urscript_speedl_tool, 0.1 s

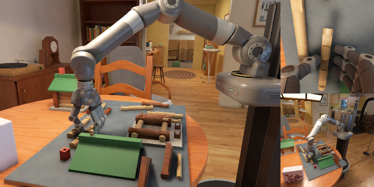R -208 363 749, 0 100 0, 98 0 -20, 30, tips 0 -28 176, 30 25 178, 0 26 178, -30 25 178. Base. Camera 404, 0 27 96, 100 -2 0

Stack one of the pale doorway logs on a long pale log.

speedl(in_tool([-0.002, -0.006, 0.013, 0.00, 0.00, 0.00]), a=5)
rq_move(210)
set_thumb([0.000, 0.000, 0.000])
set_index([0.000, -0.041, 0.001])
set_middle([0.000, -0.044, 0.000])
set_ring([0.000, -0.042, 0.001])
set_base([0.000, 0.000, 0.00])
